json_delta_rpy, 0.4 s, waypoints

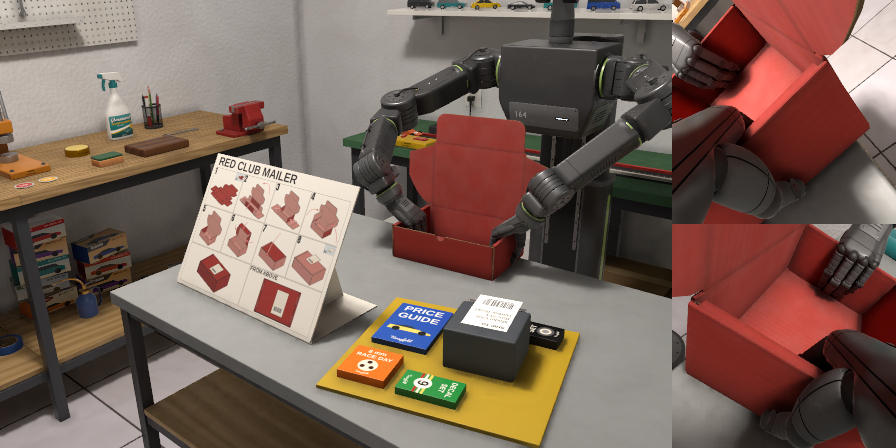R 549 -105 20, -22 -8 -97, -7 100 -7, 7, tips 13 28 104, 17 47 104, 3 48 105, -10 54 102, -23 49 91. L 524 138 19, 0 5 -100, -5 100 5, 4, tips 14 -33 104, 17 -50 105, 3 -51 104, -10 -50 102, -23 -48 92. Base. Camera 1793 797 645, -68 -64 -36, -67 74 -4

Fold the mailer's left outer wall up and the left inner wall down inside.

{"right": {"position": {"x": -2.0, "y": -2.8, "z": 0.9}, "rotation": {"roll": -0.3, "pitch": 3.5, "yaw": -0.5}, "grip": 0.13, "thumb": {"thumb_x": -0.2, "thumb_y": -2.6, "thumb_z": 0.1}, "index": {"index_x": 0.0, "index_y": 2.3, "index_z": 0.2}, "middle": {"middle_x": 0.0, "middle_y": 2.0, "middle_z": 0.0}, "ring": {"ring_x": 0.0, "ring_y": 2.9, "ring_z": 0.0}, "little": {"little_x": 0.0, "little_y": 2.0, "little_z": 0.0}}, "left": {"position": {"x": 3.7, "y": 0.0, "z": -2.3}, "rotation": {"roll": 0.1, "pitch": 0.2, "yaw": 0.1}, "grip": 0.10, "thumb": {"thumb_x": 0.2, "thumb_y": 1.9, "thumb_z": 0.3}, "index": {"index_x": 0.2, "index_y": -2.5, "index_z": 0.3}, "middle": {"middle_x": 0.0, "middle_y": -2.0, "middle_z": 0.1}, "ring": {"ring_x": -0.1, "ring_y": -2.2, "ring_z": 0.0}, "little": {"little_x": -0.2, "little_y": -2.0, "little_z": 0.2}}, "base": {"forward": 0.1, "left": 0.1, "turn_left": 0.0}}
